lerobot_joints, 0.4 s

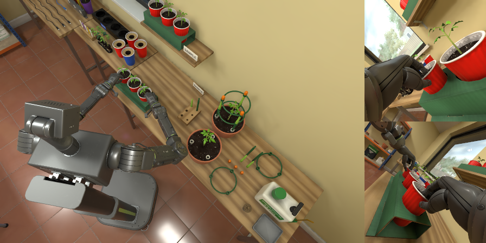R joints 25 36 -46 89 51 -11 -9, 582 -104 872, 46 35 -82, 65 49 58, 1, tips 12 31 103, 20 45 105, 5 45 105, -8 36 47, -18 35 43. L joints 31 12 -31 66 -2 -19 28, 695 108 871, 55 -13 -83, -80 19 -56, 1, tips 12 -32 104, 19 -47 105, 3 -45 105, -8 -36 47, -18 -35 43. Torso joints 785. Base. Camera -138 -433 2091, 44 5 -90, 17 -98 3
{"right_j1.pos": 24.6, "right_j2.pos": 35.6, "right_j3.pos": -46.2, "right_j4.pos": 88.6, "right_j5.pos": 50.5, "right_j6.pos": -11.2, "right_j7.pos": -8.7, "right_grip.pos": 1, "right_thumb_x.pos": 11.7, "right_thumb_y.pos": 31.3, "right_thumb_z.pos": 103.5, "right_index_x.pos": 20.0, "right_index_y.pos": 45.0, "right_index_z.pos": 105.4, "right_middle_x.pos": 4.9, "right_middle_y.pos": 44.6, "right_middle_z.pos": 105.2, "right_ring_x.pos": -8.2, "right_ring_y.pos": 36.0, "right_ring_z.pos": 47.3, "right_little_x.pos": -18.5, "right_little_y.pos": 35.2, "right_little_z.pos": 42.7, "left_j1.pos": 30.8, "left_j2.pos": 11.9, "left_j3.pos": -30.8, "left_j4.pos": 65.9, "left_j5.pos": -1.9, "left_j6.pos": -19.2, "left_j7.pos": 27.7, "left_grip.pos": 1, "left_thumb_x.pos": 11.7, "left_thumb_y.pos": -32.2, "left_thumb_z.pos": 104.4, "left_index_x.pos": 19.5, "left_index_y.pos": -46.8, "left_index_z.pos": 105.1, "left_middle_x.pos": 2.9, "left_middle_y.pos": -44.9, "left_middle_z.pos": 105.2, "left_ring_x.pos": -8.5, "left_ring_y.pos": -36.2, "left_ring_z.pos": 47.0, "left_little_x.pos": -18.4, "left_little_y.pos": -35.5, "left_little_z.pos": 42.7, "t1.pos": 784.9, "forward.pos": 0.0, "left.pos": 0.0, "turn_left.pos": 0.0}

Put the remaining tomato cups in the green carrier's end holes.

{"right_j1.pos": 24.6, "right_j2.pos": 35.5, "right_j3.pos": -46.2, "right_j4.pos": 88.6, "right_j5.pos": 50.6, "right_j6.pos": -11.1, "right_j7.pos": -8.8, "right_grip.pos": 17, "right_thumb_x.pos": 12.5, "right_thumb_y.pos": 24.9, "right_thumb_z.pos": 103.5, "right_index_x.pos": 20.1, "right_index_y.pos": 51.4, "right_index_z.pos": 105.3, "right_middle_x.pos": 4.8, "right_middle_y.pos": 51.2, "right_middle_z.pos": 105.2, "right_ring_x.pos": -8.2, "right_ring_y.pos": 35.0, "right_ring_z.pos": 51.3, "right_little_x.pos": -18.5, "right_little_y.pos": 35.2, "right_little_z.pos": 43.7, "left_j1.pos": 30.8, "left_j2.pos": 11.8, "left_j3.pos": -30.7, "left_j4.pos": 65.9, "left_j5.pos": -2.0, "left_j6.pos": -19.1, "left_j7.pos": 27.7, "left_grip.pos": 17, "left_thumb_x.pos": 12.6, "left_thumb_y.pos": -25.2, "left_thumb_z.pos": 104.4, "left_index_x.pos": 19.5, "left_index_y.pos": -52.5, "left_index_z.pos": 105.1, "left_middle_x.pos": 4.4, "left_middle_y.pos": -51.3, "left_middle_z.pos": 105.2, "left_ring_x.pos": -8.5, "left_ring_y.pos": -36.2, "left_ring_z.pos": 50.0, "left_little_x.pos": -18.4, "left_little_y.pos": -35.5, "left_little_z.pos": 44.7, "t1.pos": 784.9, "forward.pos": 0.0, "left.pos": 0.0, "turn_left.pos": 0.0}
